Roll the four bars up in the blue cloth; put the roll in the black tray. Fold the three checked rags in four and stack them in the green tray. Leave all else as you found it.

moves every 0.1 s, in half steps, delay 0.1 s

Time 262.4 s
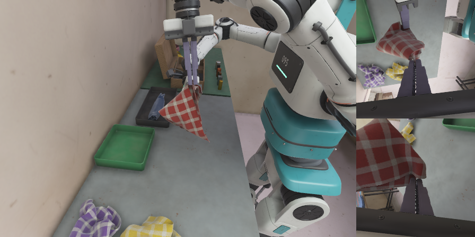C536 R512618393499561421491579561003e554555505 L510570382514595473599485499003e536509334

R496502477492500501500 L500490500496500500500
R497502472492500501500 L500486500496500500500e510486515
R497502470490500501500 L500486500496500502500e514482518
R497500470490500501500 L500486500496500502500e514486516
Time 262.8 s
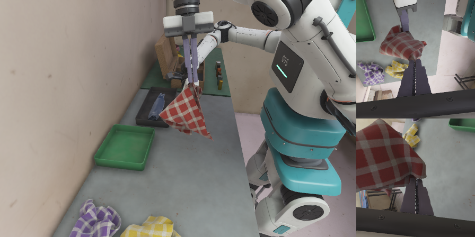C536 R511619388499557418490582557003e552558503 L510567382514594470599485500003e537508337

R498504478494502499500 L500488500496500500500
R498502484496502500500 L500490500
hold
hold
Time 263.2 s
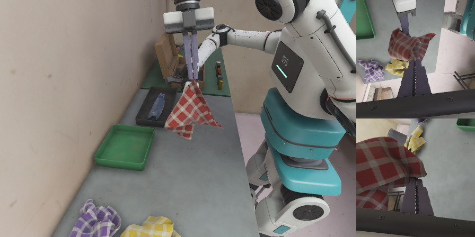C536 R510619384498553415491584553003e551562501 L510565382514594468599485500003e539506339

R500500500
hold
hold
hold
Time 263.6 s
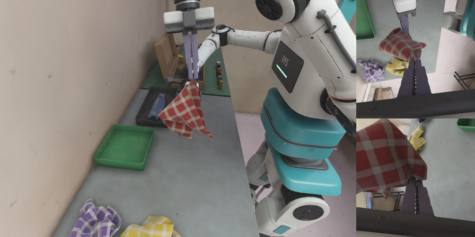C536 R510619383498553415491584553003e551562501 L510565382514594468599485500003e539506339

hold
hold
hold
hold
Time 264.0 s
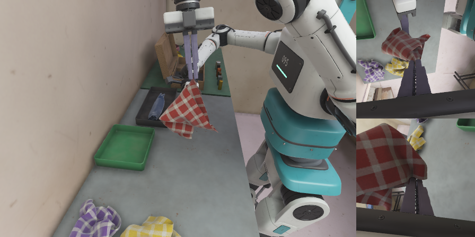C536 R510619383498553415491584553003e551562501 L510565382514594468599485500003e539506339

hold
hold
hold
hold
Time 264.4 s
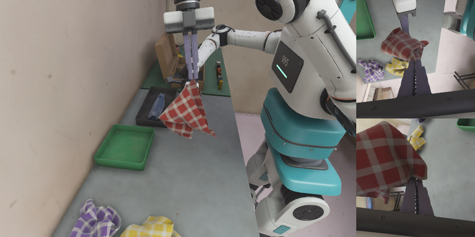C536 R510619383498553415491584553003e551562501 L510565382514594468599485500003e539506339

hold
hold
hold
hold
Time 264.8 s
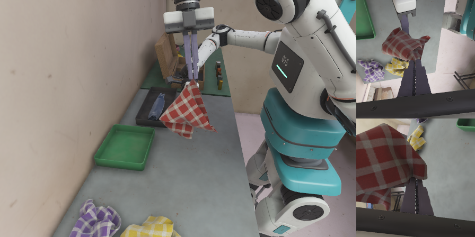C536 R510619383498553415491584553003e551562501 L510565382514594468599485500003e539506339

hold
hold
hold
hold
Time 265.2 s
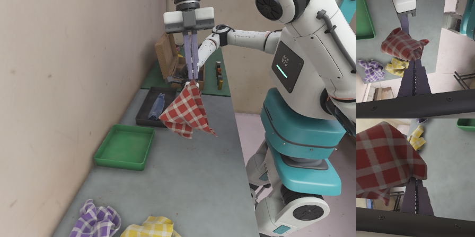C536 R510619383498553415491584553003e551562501 L510565382514594468599485500003e539506339

hold
hold
hold
hold
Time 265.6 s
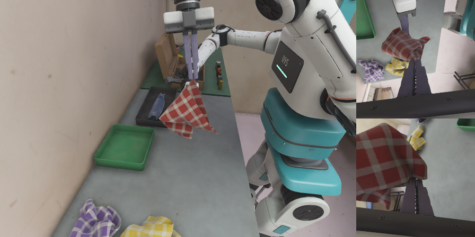C536 R510619383498553415491584553003e551562501 L510565382514594468599485500003e539506339

R505498509504498498500 L504502498
R512496519508498497500 L511506495502500498500
R522492535515498496500 L519510488505500494500
R533490546523496492500 L526514483507498491500
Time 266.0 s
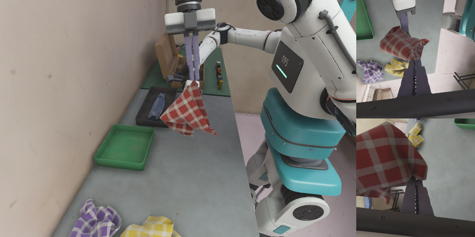C536 R512619386500557418492582556003e551560502 L512566381515594469599484500003e539506338

R540486557529494489500 L532520479509498487500
R545484563532492485500e517428508 L537524478509496487500
R549482566534492486500e518430504 L539524478509496487500
R549480562534492486500e514438498 L539524478511498487500
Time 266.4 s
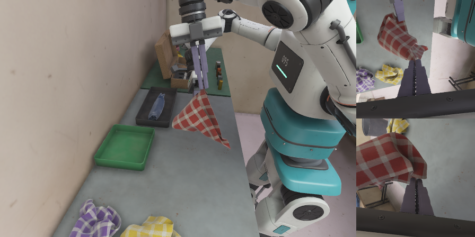C536 R521615399508572432495569572003e555546505 L519571377524594476597476501003e538506328

R548480554534492486500e509446491 L538524480509498487500
R545480543532492483500e502450482 L536526482509496487500
R544476535530492483500e497454475 L536528484507496489500
R543470527530492483500e493454469 L538530486507498489500
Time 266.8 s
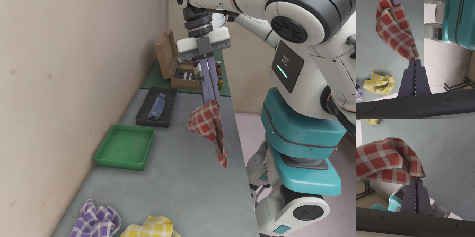C536 R531611410520585451498550587003e558534504 L527576373533593483594467500003e538509317

R546464523530490483500e492452463 L540534486507498489500
R546458521530490481500 L542536485509498489500
R546456519530492481500 L542538487509498489500
R546456517530492481500 L542538489507498491500
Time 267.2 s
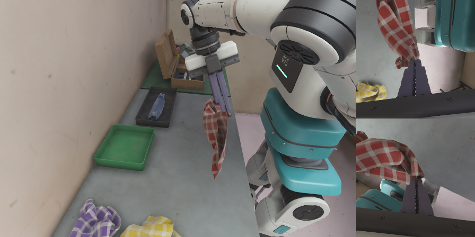C536 R541602415533590473497530595003e557524497 L536584370540591489591460499003e537512309

R541458515526492483500 L537534490507498491500e503512472
R535462512522494484500 L531528491507498493500e505510476
R525472509515496490500 L523520492505498494500
R516484504511496493500 L515514496
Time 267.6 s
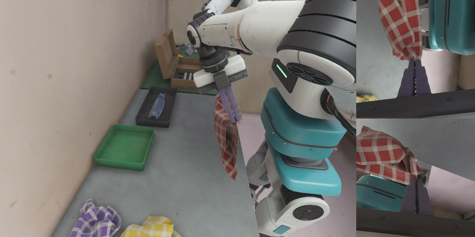C536 R549594418545589492495512599003e555517488 L544591367546589494589454499003e538516302

R508492503 L506506499500500498500
hold
L500500500
hold
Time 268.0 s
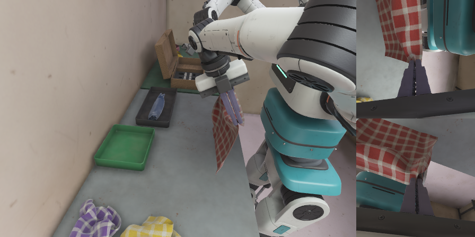C536 R551592419546588495494509599003e555516486 L545592367547588495588453499003e538517301

hold
hold
hold
hold
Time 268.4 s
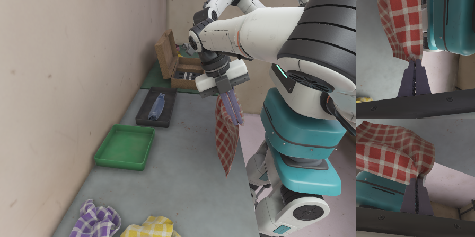C536 R551592419547588495494509599003e555516486 L545592367547588495588453499003e538517301

hold
hold
hold
hold
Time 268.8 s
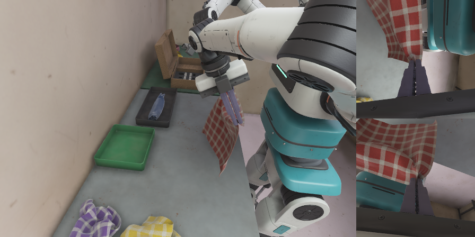C536 R551592419546588495494509599003e555516486 L545592367547588495588453499003e538517301

hold
hold
hold
hold
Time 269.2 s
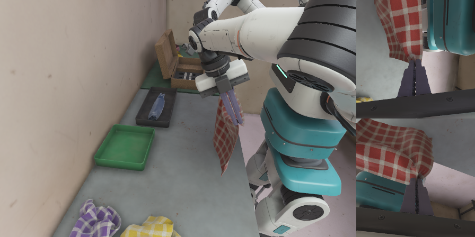C536 R551592419546588495494509599003e555516486 L545592367547588495588453499003e538517301

hold
hold
hold
hold
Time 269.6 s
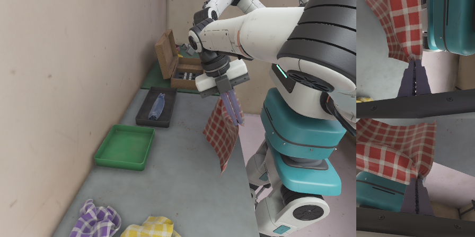C536 R551592419546588495494509599003e555516486 L545592367547588495588453499003e538517301

hold
hold
hold
hold
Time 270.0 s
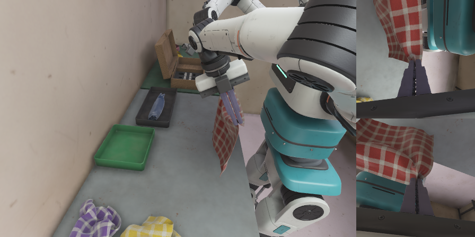C536 R551592419546588495494509599003e555516486 L545592367547588495588453499003e538517301

hold
hold
hold
hold
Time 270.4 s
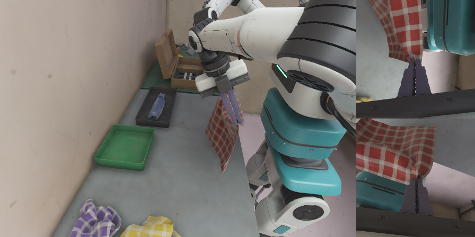C536 R551592419546588495494509599003e555516486 L545592367547588495588453499003e538517301

hold
hold
hold
hold
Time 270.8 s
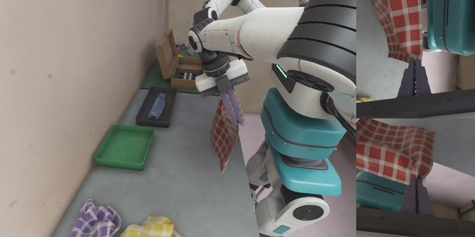C536 R551592419546588495494509599003e555516486 L545592367547588495588453499003e538517301

hold
hold
hold
hold
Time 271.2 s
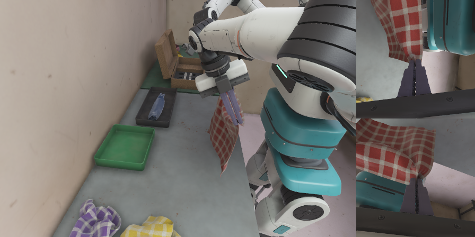C536 R551592419546588495494509599003e555516486 L545592367547588495588453499003e538517301

hold
R488500501500500502500 L488500501500500504500
R472500501501500506500 L472500501501500506500
R451500503503500512500e497492488 L451498503503500512500
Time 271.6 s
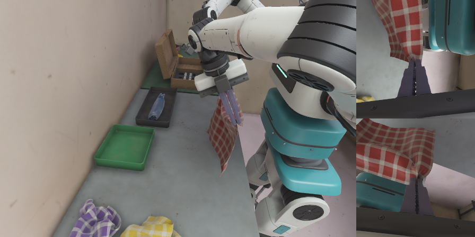C536 R549592419545589495494509599003e555516486 L543592367545589495589455499003e538517301

R431498502502500516500e496490483 L431498502502500516500
R413498502502500520500e494494481 L413498504502500520500
R403498505503500525500e492496479 L401500505501500524500
R395498506503500527500e491498477 L393498506503500527500
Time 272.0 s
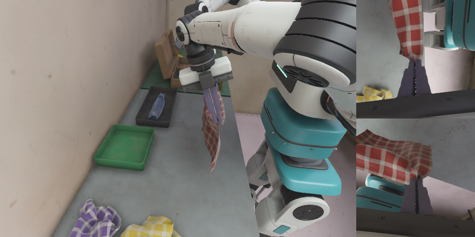C536 R533592419534594496493506600003e553515483 L527592368534594496594466498003e537517303

R391498506503500528500e489498475 L391498506503500528500
R391498504503500528500e487500474 L393498504503500528500
R395498504503500527500e487502474 L397498505503500527500
R407500504503500525500e489504477 L407498506503500525500
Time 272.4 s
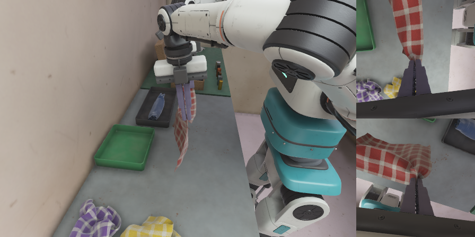C536 R510591421514599499492503600003e551514477 L504591369514599499599485498003e535516307

R421500503502500520500e490504481 L421500505502500520500
R443498504500500516500 L443498504500500516500
R466500502501500510500 L466502502501500510500
R488516501 L488516501
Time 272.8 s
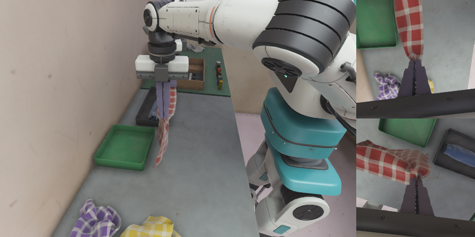C536 R494591421501600500492500600003e548516473 L489591370502600499600498497003e533517310

R504534498 L504532498
R516550498500500502500 L516550498500500502500
R522558498 L523560496
R527560497e499508508 L527560497
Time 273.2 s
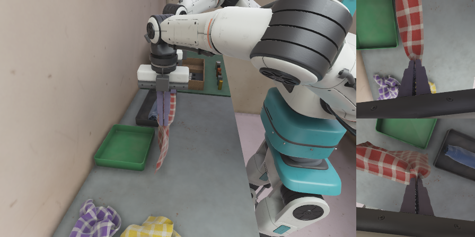C536 R496599421500600500492500600003e547518474 L490599369500600500600500497003e533519309

R530556497 L528556497
R535554496 L537556496e499508490
R541556496 L543556495e501506488
R547558495 L547558495e499510488
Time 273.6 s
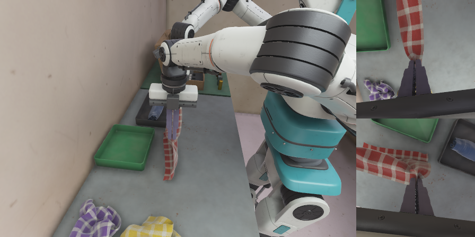C536 R502610421500600500492500600003e547520476 L496610369500600500600500497003e532522306

R551560494 L549558495e499512490
R553558494 L553558494e499510492
R555558494 L555558494
R557556492 L557556492e491530487
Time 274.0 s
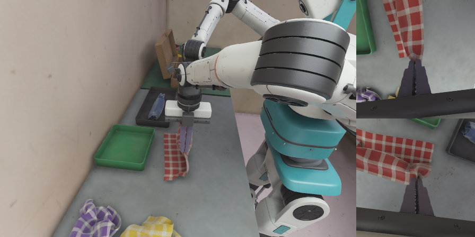C536 R514625419500600500492500600003e546521477 L508625367500600500600500497003e532524304

R559556494e490516497 L557554492e490536485
R555552494e488526503 L555552492e489534489
R555550494e486524496 L555550494e489540489
R553546494e487524492 L553548496500500498500e491538493
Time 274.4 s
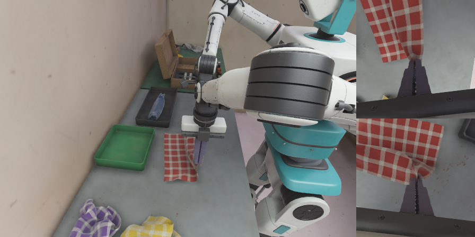C536 R526637418500600500492500600003e544525476 L521637366500600500600500497003e530531302

R551542494e486534500 L551544494e490530499
R549540495e486532496 L551540494e491538495
R551540496 L551540496e491544495
R553540494500500502500e486526482 L553540494502500502500
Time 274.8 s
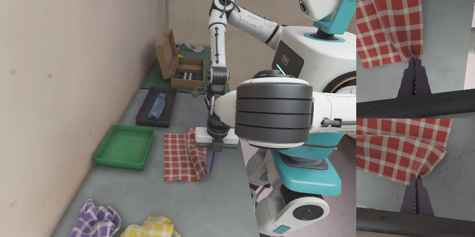C536 R537646417500600500492500600003e541531475 L532646365500600500600500497003e528539301

R555538494e485544494 L555538494502500504500e494540501
R551534496500500502500e485544490 L553536494500500504500e494552499
R543530495500500504500e486532482 L545530495e496546502
R533522496 L533522496500500502500
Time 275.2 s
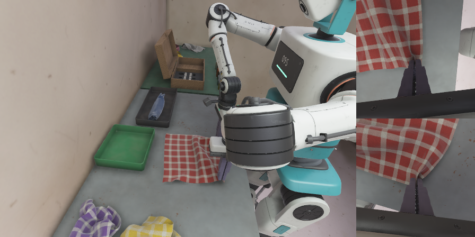C536 R549654415498600500492500600003e538538473 L543654364498600500600502497003e526549301

R523514496 L522514498
R510506499 L510506499
R504502500
hold
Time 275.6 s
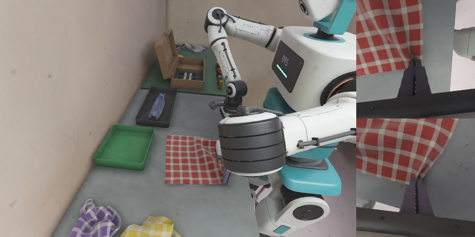C536 R553657415497600500492500600003e536542470 L547657363497600500600503497003e525553302

hold
R500506500502500500500 L500506500
R500512500 L500512500
R500514500 L500514500
R500512502500500500510 L500512500500500500509
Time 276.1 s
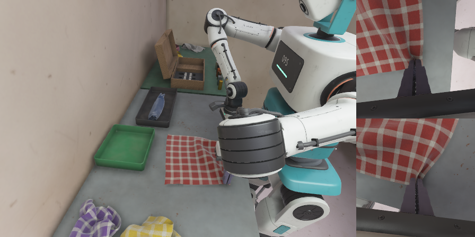C536 R553658415497600501492499600003e536543469 L547658363497600500600503497003e525554302

R500508504 L502508500
R499502508500500500522 L506504499500500500520
R500502516 L510502497
R500502518500500500535e505508527 L512500497500500500526
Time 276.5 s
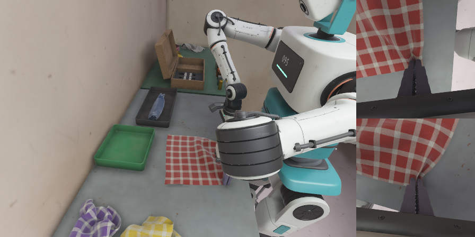C536 R553659416497600501492499600003e536544470 L548660363497600500600503497008e525556302

R498502516e506518533 L512502499
R496498514500500500540e507512527 L508500501500500500508
R495484509500492500536e508490519 L502484500
R492470503500484500520 L494470499500500500508
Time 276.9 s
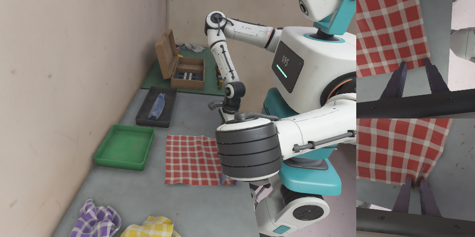C536 R553659419497600500492499600030e537546476 L550659363497600500600503497042e525556302

R490462501502476500500 L490462501
R488462501502470500500 L486462502
R486476500502470500500 L484474502
R484490502500470500500 L480490500
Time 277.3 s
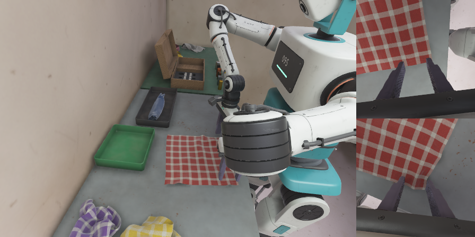C536 R550652419497600501475499597050e539539477 L548652363497600501600503497050e526551300

R481498504500470500500 L476498499
R479498506502468500500 L472498501
R479498506502466500500e503500506 L470498501e502488496
R479498506502464498500e504512519 L468498500500498498503e502488496
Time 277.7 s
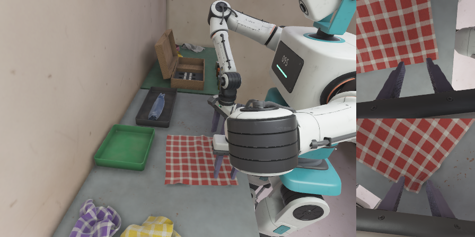C536 R546651420497600500453498588050e540536478 L543651363497600500600503497050e527549299

R477500506500464498500 L468498498
R477500508500464498500 L466498498
R475498507502462500500 L466498498
R475498507502462500503e503504510 L468498498500500498500
